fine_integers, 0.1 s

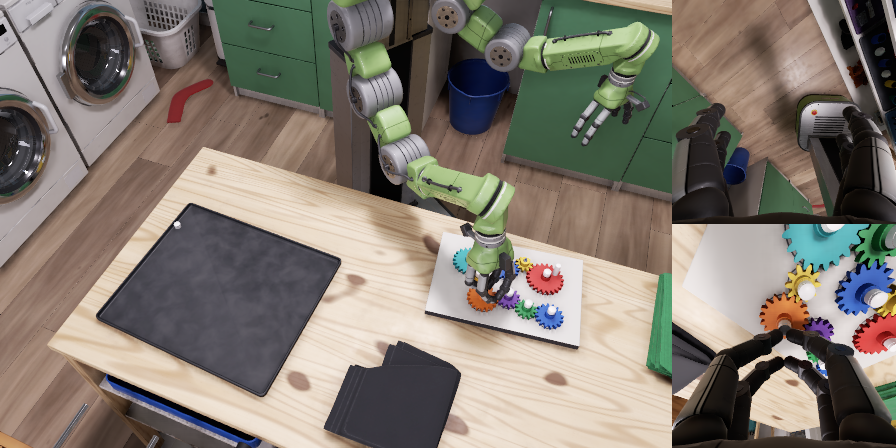R 623 -216 77, 25 -1 -97, 3 100 0, 2, tips 18 -8 146, 18 10 146, -18 7 147, -18 -7 146. L 399 350 96, 0 0 -100, 0 -100 0, 126, tips 18 74 147, 18 -74 147, -18 -74 147, -18 74 147. Base. Camera 1037 -808 1148, -55 30 -78, 52 85 -4
62280,-21638,7653,385,28883,-26,237,1831,-804,14591,1842,1033,14638,-1842,667,14676,-1842,-740,14609,39860,35009,9608,-31411,12,39,12610,1842,7399,14658,1842,-7408,14653,-1842,-7408,14654,-1842,7406,14654,0,0,0

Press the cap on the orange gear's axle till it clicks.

61436,-22449,9659,949,28841,-137,902,1831,-1261,14595,1842,1432,14633,-1842,1102,14606,-1842,-1133,14598,39803,35018,9659,-31412,10,37,12610,1842,7399,14658,1842,-7408,14653,-1842,-7408,14653,-1842,7406,14654,8,3,1
